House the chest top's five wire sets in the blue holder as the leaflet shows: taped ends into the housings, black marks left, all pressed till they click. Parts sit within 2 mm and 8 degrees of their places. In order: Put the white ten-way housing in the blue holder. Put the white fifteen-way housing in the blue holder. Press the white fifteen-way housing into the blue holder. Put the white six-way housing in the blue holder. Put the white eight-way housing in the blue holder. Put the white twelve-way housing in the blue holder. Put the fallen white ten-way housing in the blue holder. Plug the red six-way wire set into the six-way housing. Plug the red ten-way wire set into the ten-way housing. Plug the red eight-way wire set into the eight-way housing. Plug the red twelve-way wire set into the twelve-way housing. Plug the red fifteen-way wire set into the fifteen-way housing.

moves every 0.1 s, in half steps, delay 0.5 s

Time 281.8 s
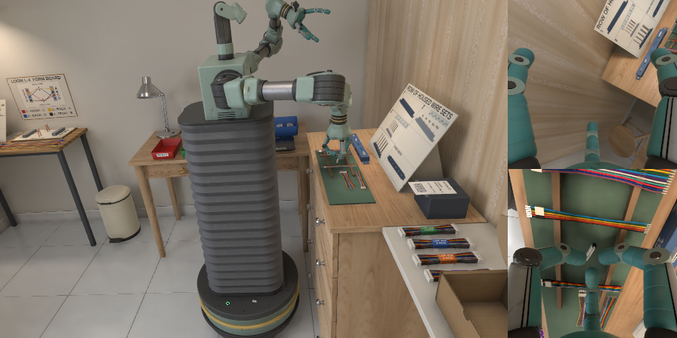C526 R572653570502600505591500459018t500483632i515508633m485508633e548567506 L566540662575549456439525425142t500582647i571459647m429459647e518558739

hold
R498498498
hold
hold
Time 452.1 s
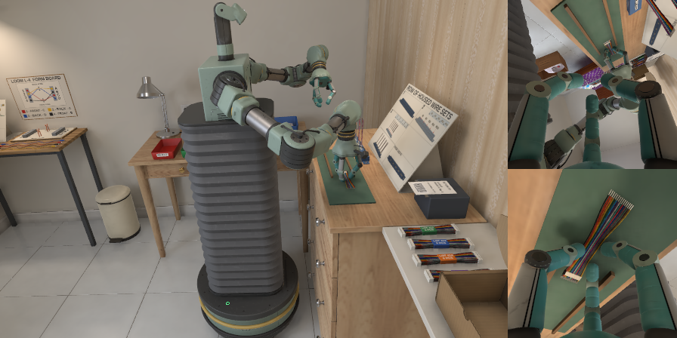C526 R570654532500600500400500502024t500481647i518510647m483510647e521602482 L563606611496571430600500495026t500521647i518489646m482489647e546600710

Rm506495499
Ri498498499m502498499
Rt500503499i495496498m503497498
R498494500
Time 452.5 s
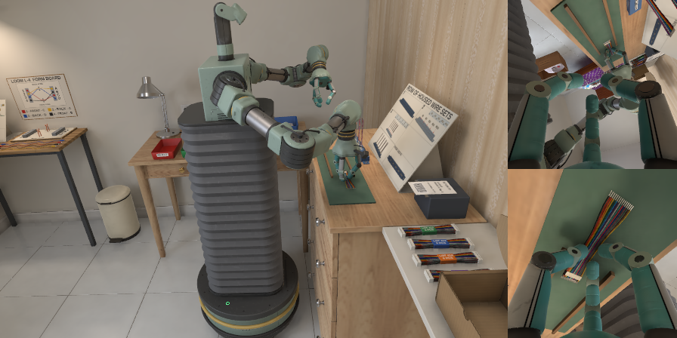C526 R570654532501600500400501502016t500485647i514509648m486509647e521602482 L563606611496571430600500495026t500521647i518489646m482489647e546600710

R498484500
R498470500
R496454502
R497448508504484500500
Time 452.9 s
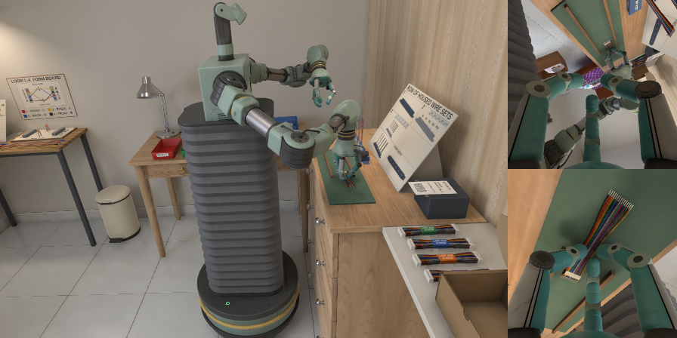C526 R570654532500600500400500501013t500484647i513508647m490507648e521602482 L563606611496571430600500495026t500521647i518489646m482489647e546600710

R496452513510456497500
R494464519517428494500 L499496492501490512500
R493472523521410489500 L503496475502470534500e518514466
R493476525523404487500 L507496457505452554500
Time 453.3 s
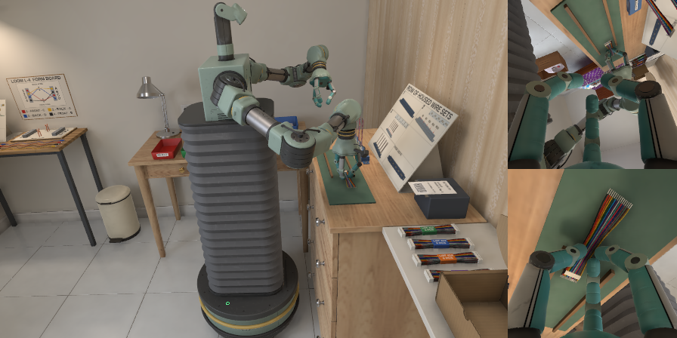C526 R570653532500600500400500502011t500483647i509507646m491507646e521601482 L563607611496571430600500495026t500521647i518489646m482489647e546600710

R493478527524402483500 L509496444504438568500
R493478527524402479500 L511496440507434572500
R493478527523402475500e483504490 L511494440507432574500
R491478527521404471500e483504490 L509494442509432573500
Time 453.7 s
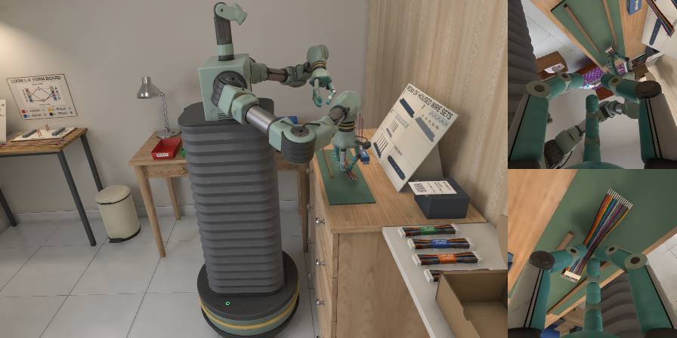C526 R570646534501600504401502484011t500483647i509507646m491507646e521597480 L563606611496571430600501496026t500521647i518489646m482489647e546600710

R492478529520404469500 L509494442509432573500
R492478529520404465500 L509496444509432573500
R492478529520406463500 L509496444509432573500
R492480529519408459500 L507506443510440567500
